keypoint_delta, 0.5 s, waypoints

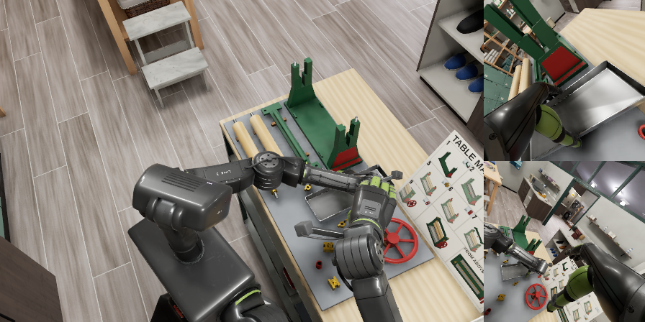R 163 836 427, 12 94 32, 35 -34 87, 96, tips 15 -12 123, 21 106 124, 4 106 125, -13 107 122, -28 104 102. L 218 1276 717, 0 100 0, 39 0 -92, 96, tips 16 8 124, 21 -105 125, 4 -102 126, -13 -102 121, -27 -98 106. Base. Camera 1310, -9 82 56, 99 11 0

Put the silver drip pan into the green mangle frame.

R499499502500501498501502498 L499498502496499513505500486t500450499i500530503m500520499r501509501l500503502 B500500500
